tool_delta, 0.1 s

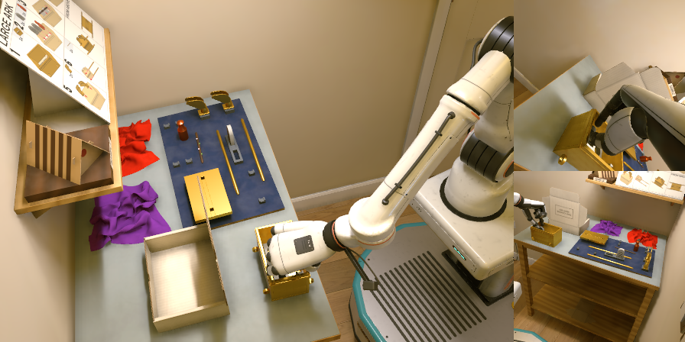R -3 1040 589, -20 92 33, -97 -13 -22, 5, tips 21 47 177, 22 84 178, 9 64 90, -15 61 80, -31 59 73. Camera 1136, -5 76 65, 100 6 0

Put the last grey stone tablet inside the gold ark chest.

R497501494500500500501t500500500i500502500m500499507r500498507l501496505
